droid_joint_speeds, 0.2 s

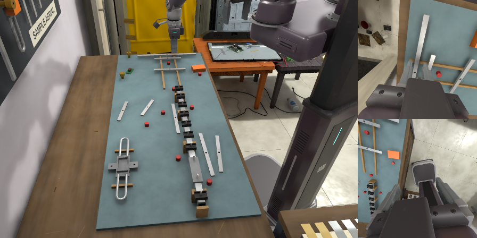R joints -42 32 10 108 0 30 42, 344 67 260, 0 0 -100, 0 -100 0, 94. L joints 3 89 2 41 0 48 -119, 600 215 53, 0 0 -100, -90 43 0, 26. Torso joints 829. Base. Camera -537 903 667, 66 -42 -63, -53 -85 2

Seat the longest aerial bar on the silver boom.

[0.00, 0.00, 0.00, 0.00, 0.00, 0.00, 0.00, 0.00, -0.01, 0.26, -0.10, -0.24, 0.00, 0.08, 0.01, 0.72, 0.001, 0.000, 0.000, 0.00]
